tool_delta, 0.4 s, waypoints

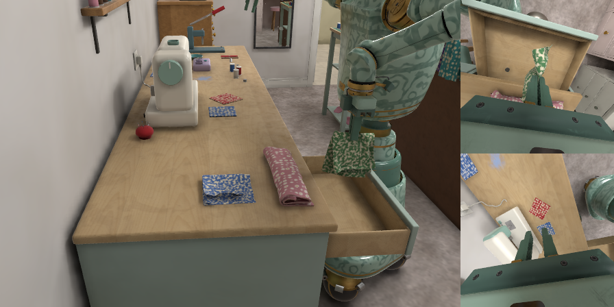R 81 174 1654, -26 97 0, 95 26 -17, 20. L 340 427 948, 0 100 -2, 7 -2 -100, 3. Base. Camera 686, 0 46 89, 100 0 0

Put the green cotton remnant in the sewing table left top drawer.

R500499500 L503497600500500500501 B500500500
